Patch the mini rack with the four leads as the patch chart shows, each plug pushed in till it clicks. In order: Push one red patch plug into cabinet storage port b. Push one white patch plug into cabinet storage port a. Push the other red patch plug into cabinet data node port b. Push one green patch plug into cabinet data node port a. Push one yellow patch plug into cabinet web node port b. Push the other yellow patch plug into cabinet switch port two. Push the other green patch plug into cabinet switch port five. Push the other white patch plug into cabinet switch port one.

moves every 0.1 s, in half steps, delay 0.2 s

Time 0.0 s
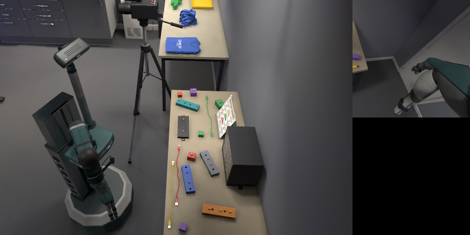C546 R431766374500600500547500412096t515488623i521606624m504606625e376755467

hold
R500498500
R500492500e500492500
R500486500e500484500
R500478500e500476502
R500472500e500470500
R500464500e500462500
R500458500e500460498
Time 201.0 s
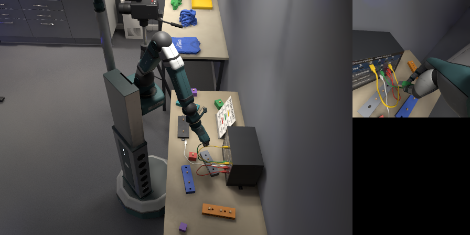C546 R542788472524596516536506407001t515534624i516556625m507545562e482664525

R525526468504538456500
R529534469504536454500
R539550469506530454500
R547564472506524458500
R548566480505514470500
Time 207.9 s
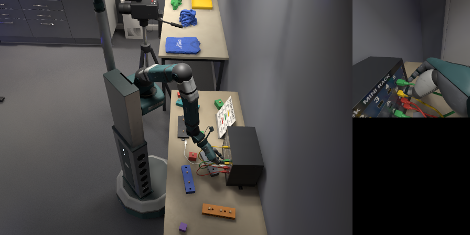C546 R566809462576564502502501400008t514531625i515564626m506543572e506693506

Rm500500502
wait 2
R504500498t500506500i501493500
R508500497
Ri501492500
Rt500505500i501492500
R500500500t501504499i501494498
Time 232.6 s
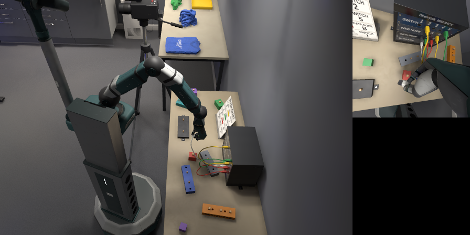C546 R528806502454580539561560448000t515537624i516559625m507545563e474681504

R486498505500492500500 B518499481
R484500504500492500500 B518499480
R484502502500492500500 B518499480
R486500503500492500500 B517499481
R486500505500492500500 B517499481
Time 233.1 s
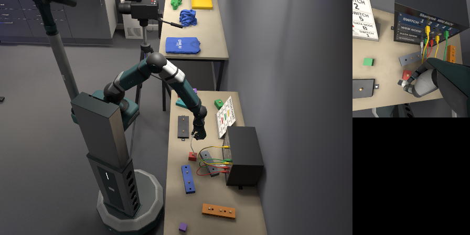C546 R528806503454580539561560448000t515537624i516559625m507545563e476679508

R486498503500490500500 B518499480
R484500502500492500500 B518499480
R486500505500492502500 B517500482
R486500505500492500500 B517500482
R484500502500492500500 B517499481
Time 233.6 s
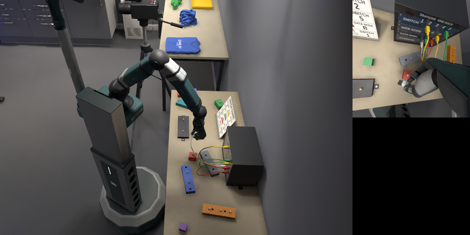C546 R527806503454580539561560448000t515537624i516559625m507545563e479677512

R484500502500492500500 B517499480
R486498501500492500500 B517499481
R488500503500492500500t505528487 B517500482
R487500505500492500500 B517500482
R486500505500492500500 B517500482
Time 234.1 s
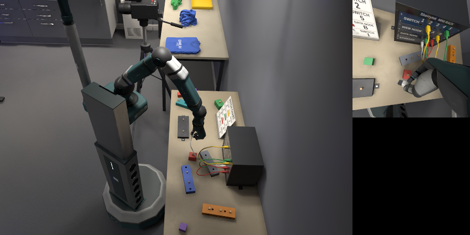C546 R527806503454580539561560448000t515537624i516559625m507545563e482676515

R486500503500492500500 B516499481
R486500503500492500500 B516499481
R486498503500492500500 B516499482
R487500505500494502500 B516500484
R487500505500492502500 B515500483
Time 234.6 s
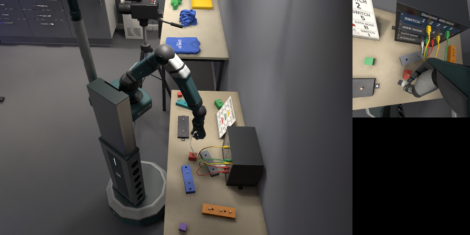C546 R527806504454580538562560449000t516536624i516559625m507545563e485674519

R488500503500492500500 B515500482
R486500501500494500500 B515499482
R486500503500494500500 B515499483
R487500505500492500500 B515500484
R489498505500492500500 B515500484
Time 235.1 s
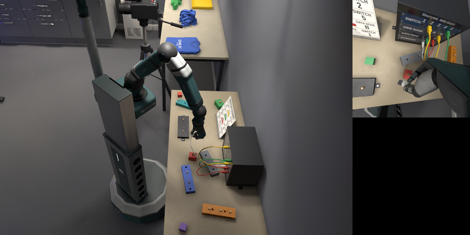C546 R527806504454580539561560449000t516536624i516559625m507545563e489673521

R490498503500494500500 B514500483
R488500501500494500500 B514499483
R486500501500494500500 B514499484
R488500503500494500500 B514500486
R491500507500494500500 B513500486
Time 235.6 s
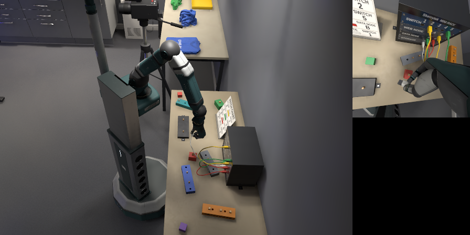C546 R527806504454580538561560449000t516536624i516559625m507545563e492672524

R491500505500492500500 B513500485
R490500501500494500500 B512499484
R488500501500494500500 B512499485
R490500503500494500500 B512500486
R490500503500494500500 B512500487
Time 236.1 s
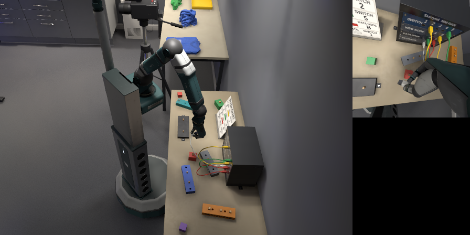C546 R527806505454580538562560449000t516536624i516559625m507545563e495671525

R492500503500494500500 B512500487
R492498503500494500500 B511500487
R492498503 B511500487
R490500503500496500500 B511500487
R492500501500494500500 B510500488
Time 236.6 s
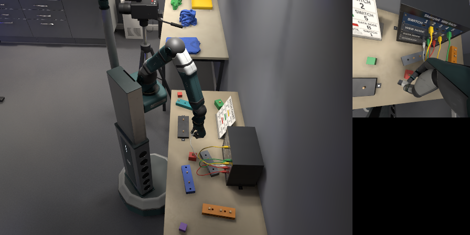C546 R527806506453580538562560450000t516536624i516559625m507545563e497671527

R494500503500494500500 B509500489
R492500503500496500500 B509500489
R492500501500496500500 B510500489
R494500501500496500500 B509500489
R494500501500496500500 B508500490
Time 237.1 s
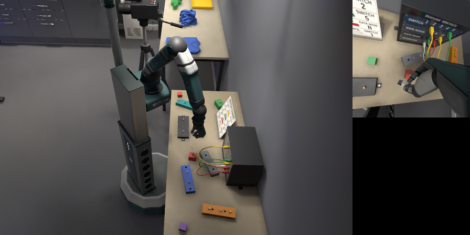C546 R527806506453580538562560450000t516536624i516559625m507545563e500670529

R492500501500496500500 B508500490
R492498503500496500500 B508500491
R496500504500496500500 B508500491
R496500504500496500500 B507500492
R496500502500496500500 B506500492
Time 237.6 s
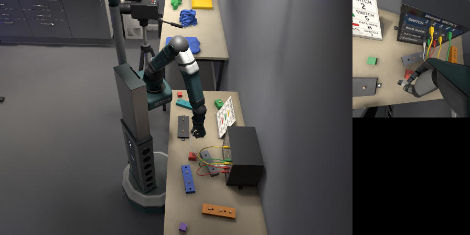C546 R527806507453580538562560450000t516536624i516559625m507545563e502669530

R496500502500496500500 B506500492
R494500501 B506500493
R496500502500498500500 B506500494
R498500502500498500500 B505500494
R496500502500498500500 B505500494
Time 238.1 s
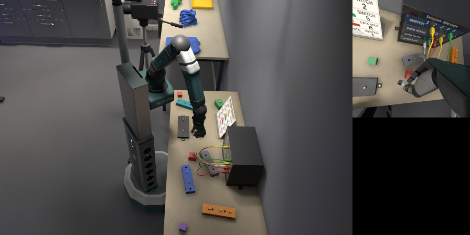C546 R528806507453580537562560450000t516536624i516559625m507545563e504669530

R496500502500496500500 B504500495
R498500502 B504500495
B503500495
R498498502500498500500 B503500496
B503500497
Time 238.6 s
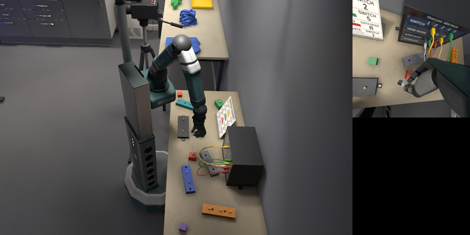C546 R528806507453580537563560450000t516536624i516559625m507545563e505669531

R498500502 B503500497
R500500502500498500500
B501500498
hold
R500500502 B501500499
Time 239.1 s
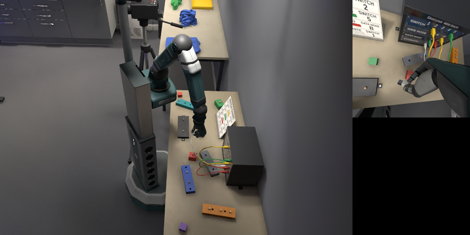C546 R528806507453580537563560451000t516536624i516559625m507545563e505669531

hold
R502500502
hold
Rt503528487i506469483
hold
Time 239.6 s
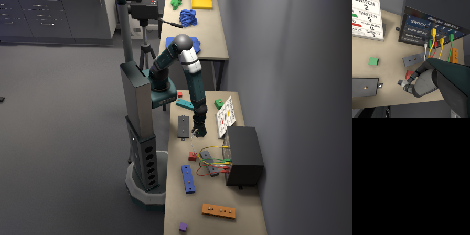C546 R528806508453580537563560451000t516536624i516559625m507545563e506669531

hold
hold
R507494495493512493500
R515486487487526487500
R520480482482538480500
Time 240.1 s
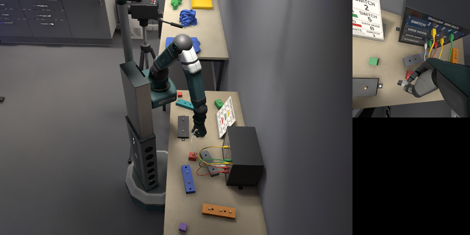C546 R529806507455581537562558447000t515536624i517558625m507545563e505668532

R524478478478544474500
R526478476479546470500
R528480477481548468500
R528480479483546466500
R528482479483544462500
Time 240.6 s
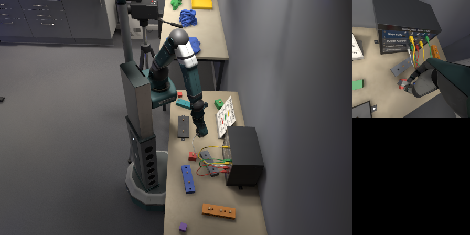C546 R536801502487593533548535420000t515536624i517558625m507545563e500663537

R530484479486542460500
R530486479488542457500t505528487
R532490477490540455500
R536496477492536453500
R546514480495532451500
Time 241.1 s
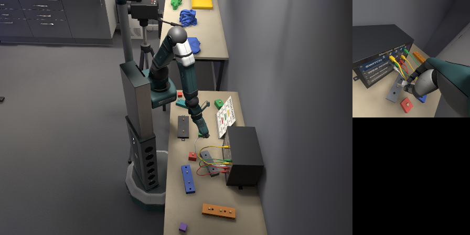C546 R546797495532593517519511403000t515536624i517558625m507545563e501664537

R552534485496526451500
R551550493497514464500
R544554500500504480500
R532548505499498490500
R520534506
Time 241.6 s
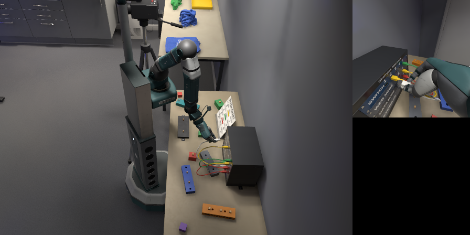C546 R560804491567574504500505400000t516536624i517558625m507545563e516679524

R510518505
R504506502
R500500500500500500500
hold
hold
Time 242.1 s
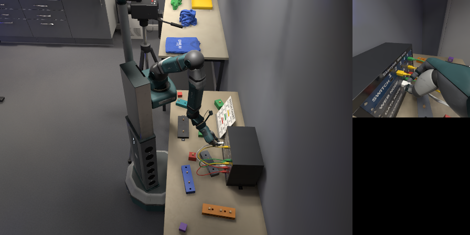C546 R564810492569572505502505400000t516536624i517558625m507545563e521685522

R500500500
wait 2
R510500501506504497500
R520502500513506493500t506529487
R524502500509504495500
R520500500
R514500499500498500500
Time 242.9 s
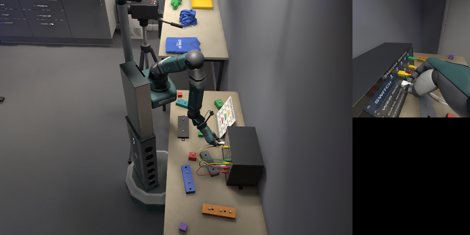C546 R567810492572569507499510401000t517536624i517558625m507545563e522685523

R510500501
R506500499t502529487i506470484
R504500496
R506498497500500500500
R508498499
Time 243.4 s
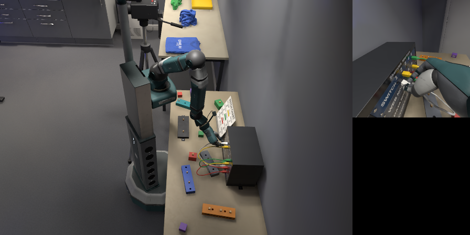C546 R569810492572569508500511401001t519536624i516558625m507545563e523685523

R508500499
hold
hold
Rt501529487
hold
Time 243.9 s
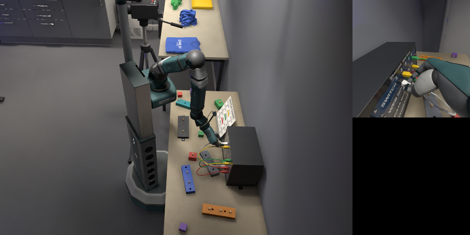C546 R570810492572569508500511401001t518536624i516558625m507545563e523685523

hold
hold
R500500498
R492500499500502500500
R484500501500502500500
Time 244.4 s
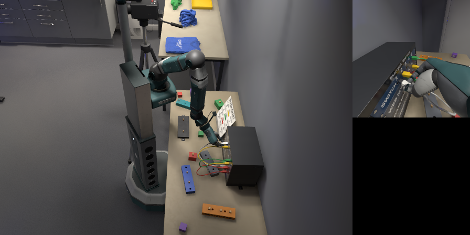C546 R570810492572569508500511401001t517536624i516558625m507545563e522685523

R480500500500504500500
R482500500
R488500501500502500500
R494500499
hold
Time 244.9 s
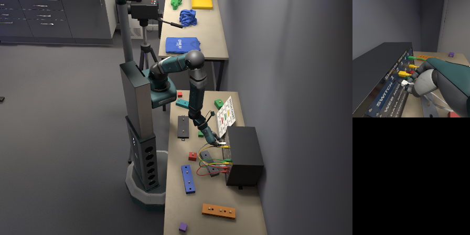C546 R566810492572569506498511401001t517536624i516558625m507545563e521685522

hold
hold
hold
Rt500529487i506470484
hold
hold
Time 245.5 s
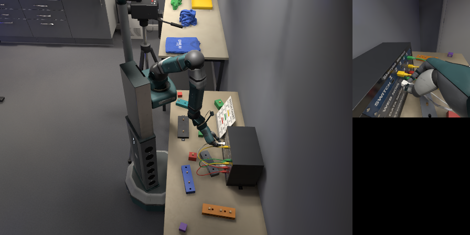C546 R565810492572569506498511401001t517536624i516558625m507545563e521685522

hold
hold
hold
hold
hold
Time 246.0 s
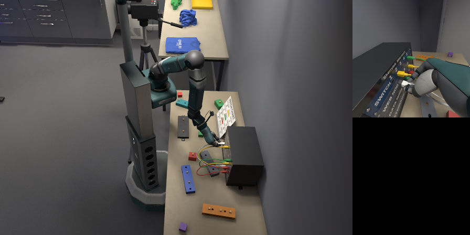C546 R565810492572569506498511401001t515536624i516558625m507545563e521685522

R508496501495492506500
R518494504493486511500
R520494502495488510500
R516498501498494504500
R510500501t505529487
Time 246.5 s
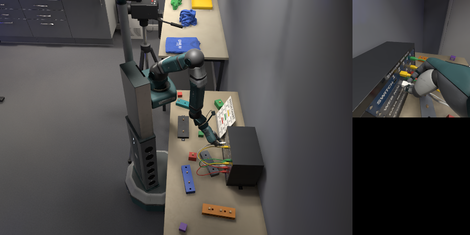C546 R568809492567573508504507400001t514536624i516558625m507545563e521683524

R506500499
R504500498
R504500498
R506500499
R506500499500498500500
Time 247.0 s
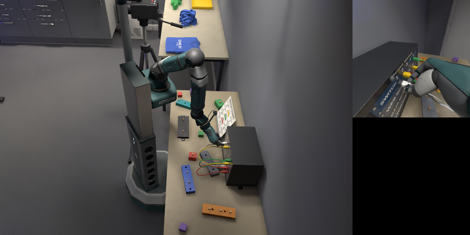C546 R570809492567573509505507400001t515536624i516558625m507545563e522684524

R504500500
hold
hold
hold
hold
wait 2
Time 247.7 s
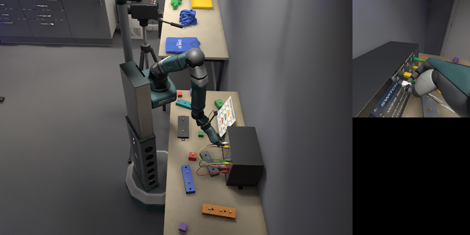C546 R570809492567574509505507400001t515536624i516558625m507545563e522684524

Rt507540478i509461475
R504500500t507542476i509460473
R508498503t507542475i509459472
R511494507500498500500i510459472
R515494507500496500500
R517498508
R520498506500496500500
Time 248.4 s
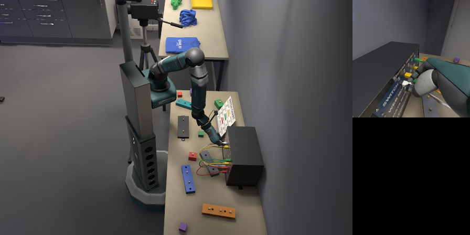C546 R571808492567574510506507400000t515537623i516559625m507545563e522683525

R522498506
R525500508500496498500t508539477i510457471
R527500509498496498500
R526502506t509540476i510457473
hold
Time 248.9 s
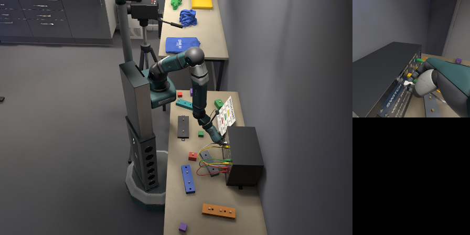C546 R573808493567574511508507401000t511540622i515561625m507545563e522683526

hold
hold
R510504501500500500500t508530485i507464482
R502504498t503511496i502486496
R502504500498500500500t500499500i500501500
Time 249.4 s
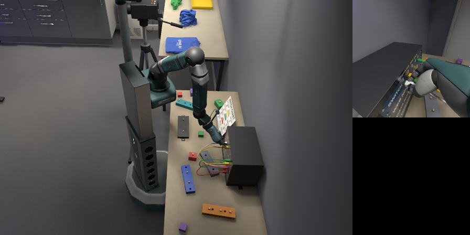C546 R573808493567574511508507401000t510540622i515562625m507545563e522683526

Rt500498499i500504500
R504502500
R504502498500500498500t500499499i500503500
R498502500500502496500
R490504499499504494500i499504501
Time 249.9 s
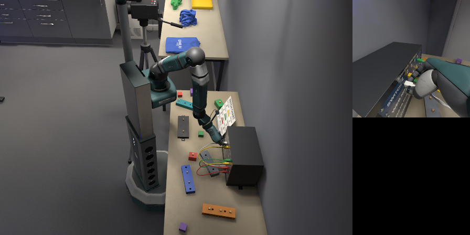C546 R573808493567573510507507400002t510536622i516563625m507545563e522683526

R482506500497506492500t505496502i499502500m500499511
R476508502495506489500t505502501i500496499m500499510
R476506502495506489500t505508499i501489497m500500505
R482504502497506490500t503512497i502486496m500500497
R486504503499504492500t500493501i499504501m499500502
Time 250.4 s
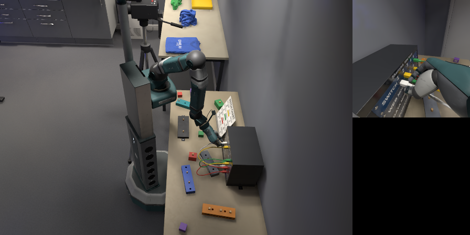C546 R568809492574567504503503400000t515539622i516557623m507544571e523687522

R490502503499504494500t500489502i499509502
R494502501t499487503i498511503m500500505
Rt500495501i499504501
R500500500t500500501i500500501
Rt500502500i500498500
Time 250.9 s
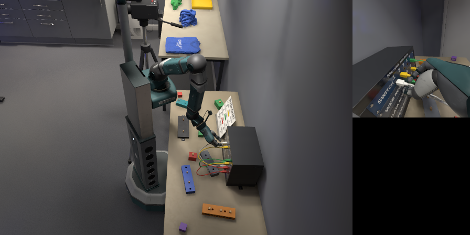C546 R567809493576565502501502400010t515529625i515565626m507543575e524689521

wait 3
R504500498500498500500t500506500i501494500
R508502499
Rt500506500i501493500
R504500500t500506500i501493500
R502500500t500506500i500496500
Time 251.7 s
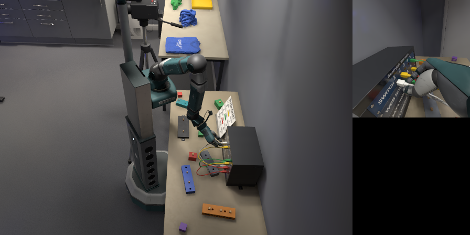C546 R568810493576565502501502400000t515535625i516558626m507543575e524689521

Rt501504499i501494498
Rt502513495i503485494m500500497
Rt503524490i505474489
R504500500t503527489i505471488m500500497
R506500501498498500500m500500497
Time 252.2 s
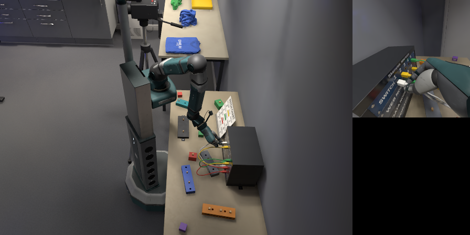C546 R568810493576565502501502400000t515538625i517556626m507543573e524689521

R510500501m500500497
R516500501500498500500m500500497
R520500502500496500500m500500497
R522502502
R524502500m500500497
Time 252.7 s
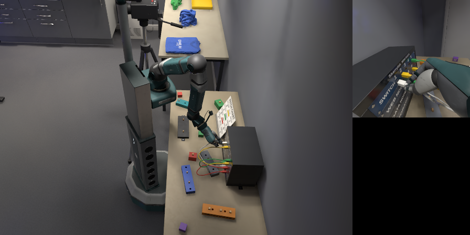C546 R568809493576565503502502400000t513538625i516555627m507543569e525689521

R526502500500496500500
R528502501m500500497
hold
hold
Rm500501499
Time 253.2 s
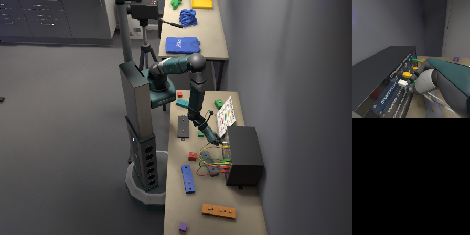C546 R570809493576565504503502400000t513538625i516555627m507543564e525689522

R518506502
R510506501498500500500t504518493i504480492m500501502
R502506502t503503498i501497498m500500506
R502504502500500500500t502492500i499508499
R502502502t501490500i499509499m500500506
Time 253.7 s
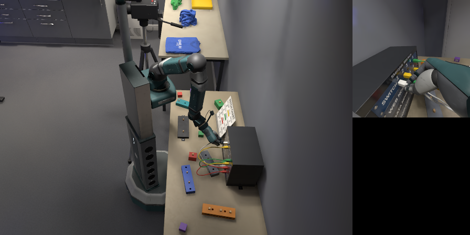C546 R570809493576565503503501400000t514538625i516556627m507544564e525689522

R494492501500502500500t501490500i499509498m500500503
R482480498500504500500t500495500
R472470497500506500500t500499500i500501500m499500502
R466464499500506500500
R468464501500506500500m500500502
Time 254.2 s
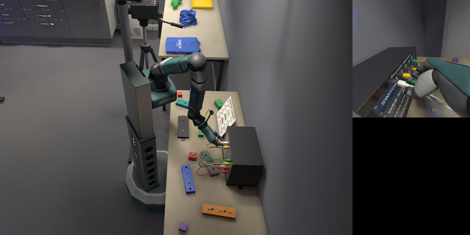C546 R567807492576565502501501400012t515528624i515566624m507544571e522685522

R474470502500504500500m500500502
R482480500
R486486501500502500500
R492492499
hold
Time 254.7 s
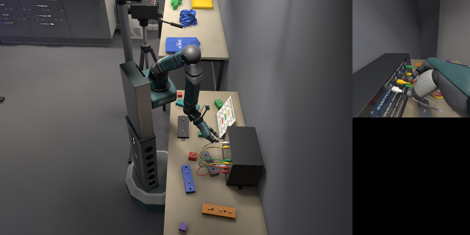C546 R560799492576565498497501400011t515529624i515565625m506544574e516678525

hold
hold
R497484490500502500500t500488500i500512500
R494468479500506500500t500486500i500514500
R489452469500508500500
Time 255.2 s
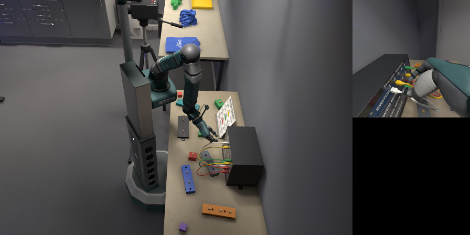C546 R559796491576565497495501400019t515523625i515571625m506544574e514677526

R485444464500508500500
R485446464500508500500
R487454471500508500500
R490466475t500499500
R492476483500504500500
